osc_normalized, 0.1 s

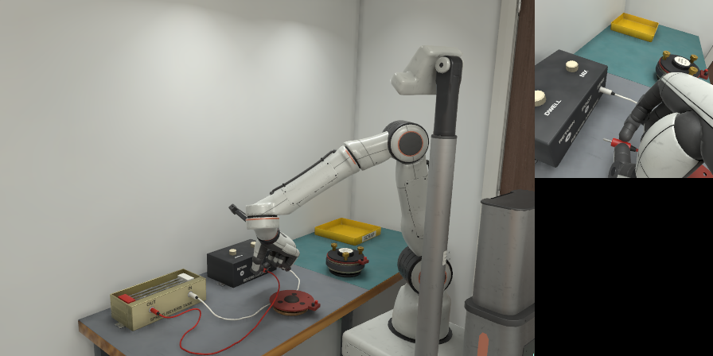R 459 245 922, 39 6 -92, 17 -99 0, 0, tips 24 51 155, 26 77 157, 10 64 90, -14 61 81, -31 59 73. Camera -605 1065 1489, 77 -60 -20, -62 -79 1

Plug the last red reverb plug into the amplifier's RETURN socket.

[0.064, 0.017, -0.050, 0.000, 0.016, -0.016, 0.99, 0.000, 0.000, 0.000, 0.000, 0.000, 0.000, 0.000, 0.000, 0.000, 0.000, 0.000, 0.000, -0.002, 0.004, -0.007]
